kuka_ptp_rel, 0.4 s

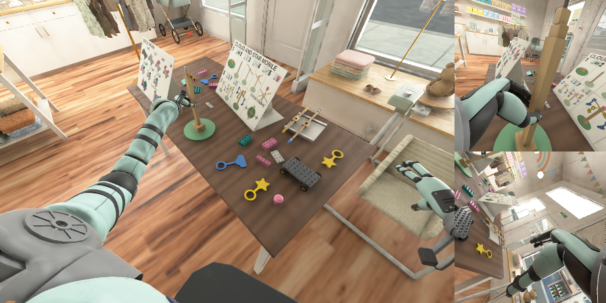R joints 12 46 -10 128 38 -51 19, 504 -234 227, 63 1 -77, 65 54 54, 81, tips 13 -10 103, 18 89 104, 3 90 105. L joints 31 38 7 71 33 -45 93, 662 494 166, 74 -35 -58, -43 -90 1, 17, tips 13 -24 104, 18 -54 105, 4 -54 104. Torso joints 238. Base. Head 26 43. Camera 134 37 639, 55 32 -77, 44 -90 -6

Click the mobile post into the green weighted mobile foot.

L: PTP_REL {A1 -0.01, A2 -0.09, A3 -0.08, A4 -0.37, A5 -0.15, A6 0.48, A7 -0.19}
L: GRIP(2.3)
L: SET_thumb({thumb_x 0.4, thumb_y -2.6, thumb_z -0.7})
L: SET_index({index_x 0.2, index_y 1.2, index_z 0.0})
